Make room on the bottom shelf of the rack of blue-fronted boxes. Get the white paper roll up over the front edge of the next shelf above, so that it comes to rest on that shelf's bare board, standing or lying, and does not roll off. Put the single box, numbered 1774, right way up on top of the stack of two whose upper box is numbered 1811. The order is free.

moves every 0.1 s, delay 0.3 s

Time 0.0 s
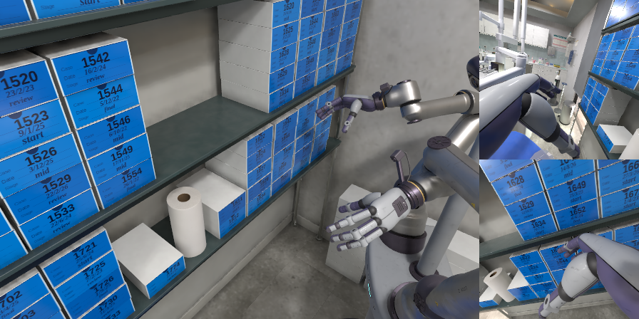C535 R579637509428559462449493586106t516488636i528615637m506616638r482616634 L556637388422559520543527586106t517512636i528385637m506384638r482384634

hold
Lt500502500i500497499m500499500
Lt500509497i501489495m500493497r500497499
Lt499517491i502479487m500488492r499492495
Lt502523485i503477482m500479486r498482488
Lt501519484i502482482m500480484r497477482
Lt502511489i501491489m500488489r498484486
Lt498505494m500493492
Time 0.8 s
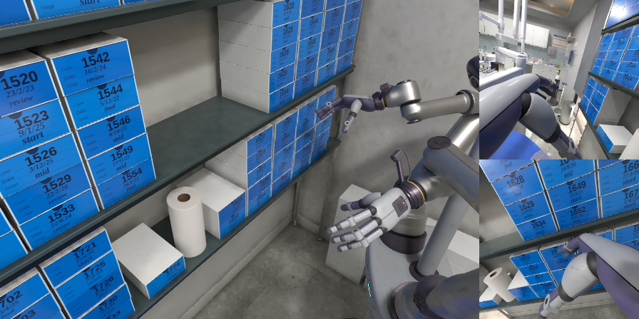C535 R579637509428559462449493586106t516488636i528615637m506616638r482616634 L556637388422559520543527586106t516526630i530369629m505375632r482378630

Lt499502498m500495495r499494494
Li500500501m500498499r500498499
L495503503497500502500t500495504i499506506m500505505r500504504
L487508509493499506500t500491508i499511510m500505505r501505505
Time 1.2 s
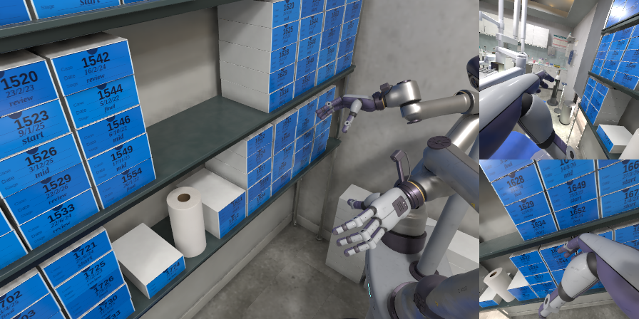C535 R579637509428559462449493586106t516488636i528615637m505616638r482616634 L556637388422559520543527586106t517541616i532356614m506357617r480358614

L479513514489499510500i499506506m500506505r501505505
L473515517488500512500t500496503i499505504m500505504r501505504
L467518519488502512500t500499500i500502501m500501501r500504504
L463521521490504512500t500494503i500505503m500502501
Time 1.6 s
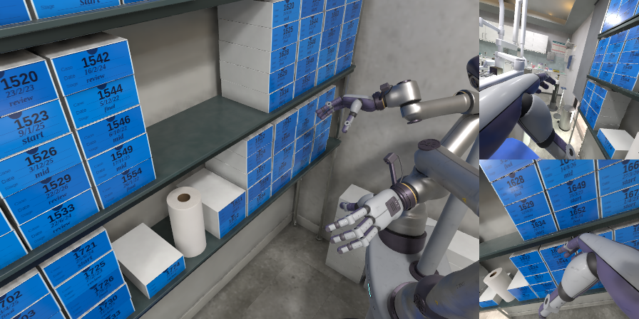C535 R579637509428559463449493586106t516488636i528615637m506616638r482616634 L552640391418556515540536584106t517535621i531364622m506360621r480360617

L459523522493507512500t500499501i500499500m500500501r500501501
L458524521497510510500t500497501i500503501m500503501
L457525520501512508500t500503499i500499500m500501502
L457525519505513506500i500499500m500501501
